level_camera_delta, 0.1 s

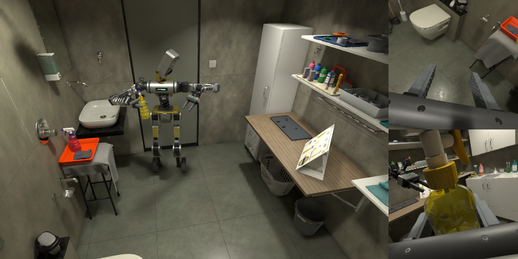R -423 825 1666, 85 -9 -51, -51 0 -86, 60. L -59 846 1639, -54 62 -57, -72 0 69, 60. Base. Camera 2003, 0 54 84, 100 0 0

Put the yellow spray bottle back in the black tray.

R499500500500500500491 L500500500500500500500 B473498548
